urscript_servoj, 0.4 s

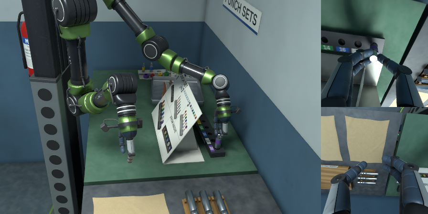R joints 44 -7 138 -15 -94 -162, 307 -479 1097, 0 0 -100, -37 93 0, 34, tips 0 -26 146, 12 25 147, -12 25 147. L joints -23 41 40 35 -58 118, 663 -89 930, 0 0 -100, 30 -95 0, 9, tips 0 14 145, 12 -12 146, -12 -13 146. Torso joints 759. Base. Camera 453 -1310 1798, -5 85 -52, 100 8 4
servoj([0.7687, -0.1202, 2.4117, -0.2678, -1.6334, -2.8296]) # right
rq_move(186) # right
set_thumb([0.000, -0.026, 0.146]) # right
set_index([0.012, 0.025, 0.147]) # right
set_middle([-0.012, 0.025, 0.147]) # right
servoj([-0.4062, 0.7228, 0.6951, 0.6184, -1.0082, 2.0517]) # left
rq_move(237) # left
set_thumb([0.000, 0.014, 0.145]) # left
set_index([0.012, -0.012, 0.146]) # left
set_middle([-0.012, -0.013, 0.146]) # left
set_torso([0.759])
set_base([0.000, 0.000, 0.0000])

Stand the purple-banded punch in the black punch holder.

set_middle([-0.012, 0.026, 0.147]) # right
servoj([-0.4065, 0.7251, 0.6789, 0.6234, -0.9959, 2.0415]) # left
rq_move(255) # left
set_thumb([0.000, -0.001, 0.139]) # left
set_index([0.012, -0.001, 0.141]) # left
set_middle([-0.012, 0.001, 0.140]) # left
